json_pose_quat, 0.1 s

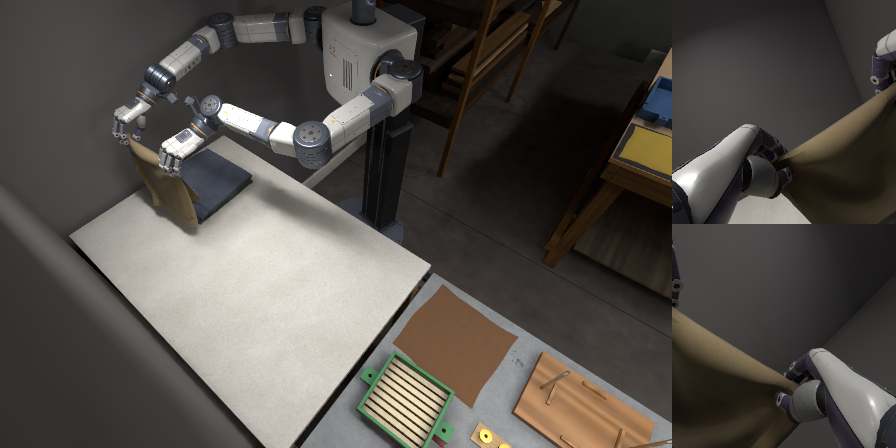R 793 -238 297, 41 11 -91, 88 22 42, 3, tips 16 43 122, 18 61 125, 3 60 126, -12 54 122, -28 55 110. L 733 -44 297, 45 -6 -89, -88 -21 -43, 2, tips 17 -43 123, 21 -61 126, 2 -58 126, -12 -54 120, -28 -54 109. Base. Camera 792 897 1061, -35 -50 -80, -81 59 -2
{"right": {"position": [0.793, -0.238, 0.297], "rotation": [0.131, 0.601, 0.769, 0.173], "gripper": 0.003, "thumb": [0.016, 0.043, 0.122], "index": [0.018, 0.061, 0.125], "middle": [0.003, 0.060, 0.126], "ring": [-0.012, 0.054, 0.122], "little": [-0.028, 0.055, 0.110]}, "left": {"position": [0.733, -0.044, 0.297], "rotation": [0.123, -0.754, 0.615, -0.197], "gripper": 0.002, "thumb": [0.017, -0.043, 0.123], "index": [0.021, -0.061, 0.126], "middle": [0.002, -0.058, 0.126], "ring": [-0.012, -0.054, 0.120], "little": [-0.028, -0.054, 0.109]}, "base": [0.000, 0.000, 0.000]}

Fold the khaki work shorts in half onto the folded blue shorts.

{"right": {"position": [0.801, -0.258, 0.297], "rotation": [0.142, 0.596, 0.768, 0.183], "gripper": 0.000, "thumb": [0.020, 0.072, 0.106], "index": [0.020, 0.040, 0.117], "middle": [0.004, 0.047, 0.120]}, "left": {"position": [0.739, -0.064, 0.296], "rotation": [0.132, -0.753, 0.610, -0.208], "gripper": 0.000, "thumb": [0.020, -0.073, 0.106], "index": [0.020, -0.039, 0.117], "middle": [0.004, -0.046, 0.120], "ring": [-0.012, -0.053, 0.120]}}
